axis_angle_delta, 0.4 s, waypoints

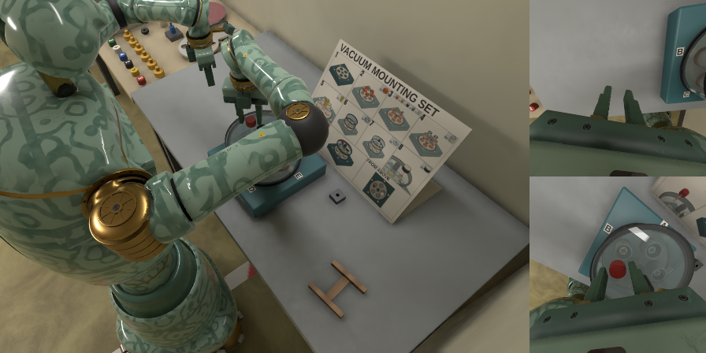R 438 14 162, 1 0 -100, 74 -68 1, 38. L 430 225 165, 1 0 -100, -33 -95 -1, 23. Base. Camera 122 -597 842, 29 51 -81, 83 -56 -6

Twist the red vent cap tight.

right position: 0.0 0.0 0.1; rotation: 0.00 0.00 1.00 50.9
left position: 0.0 0.0 0.0
base: 0.0 0.0 0.0
